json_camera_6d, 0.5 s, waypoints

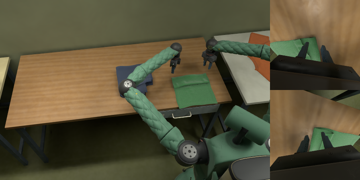R 580 -193 1930, 4 69 72, 55 59 -59, 42. L 305 -160 1911, 2 69 72, 31 -69 65, 42. Base. Camera 1656, -2 -60 -80
{"right": {"position": [0.580, -0.193, 1.930], "rotation": [0.832, -0.425, 0.357, 0.554, 0.586, -0.592], "gripper": 0.042}, "left": {"position": [0.305, -0.160, 1.911], "rotation": [-0.951, -0.207, 0.231, 0.309, -0.692, 0.653], "gripper": 0.042}, "base": [0.000, 0.000, 0.000]}

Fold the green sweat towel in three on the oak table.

{"right": {"position": [0.578, -0.153, 1.951], "rotation": [0.991, -0.119, 0.068, 0.132, 0.697, -0.705], "gripper": 0.042}, "left": {"position": [0.311, -0.121, 1.932], "rotation": [-0.991, 0.117, -0.067, -0.130, -0.694, 0.708], "gripper": 0.042}, "base": [0.000, 0.000, 0.000]}
